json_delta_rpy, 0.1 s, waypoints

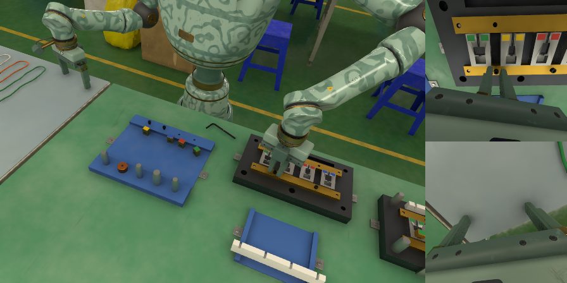R 359 -310 13, 0 0 -100, 0 -100 0, 110. L 279 433 57, 0 0 -100, -3 100 0, 15. Base. Camera 794 529 644, -59 -35 -73, -60 80 11

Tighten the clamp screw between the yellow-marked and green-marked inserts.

{"right": {"position": {"x": -0.4, "y": -0.2, "z": -0.3}}, "left": {"position": {"x": 0.1, "y": 0.3, "z": -0.1}, "rotation": {"roll": 0.0, "pitch": 0.0, "yaw": 29.4}}, "base": {"forward": 0.1, "left": -0.1, "turn_left": 0.0}}
